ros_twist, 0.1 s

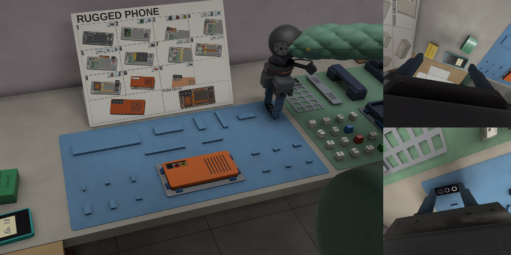R 780 -426 782, 0 0 -100, -97 26 0, 55. L 783 423 998, 0 0 -100, 0 -100 0, 110. Camera 34 266 1506, 67 -38 -64, -47 -88 4

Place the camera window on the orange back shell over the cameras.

right_twist: {linear: {x: -0.001, y: -0.002, z: 0.010}, angular: {x: 0.00, y: 0.01, z: -0.08}}
right_gripper: {position: 0.052}
left_twist: {linear: {x: 0.000, y: -0.001, z: 0.000}, angular: {x: 0.00, y: 0.00, z: 0.00}}
left_gripper: {position: 0.110}
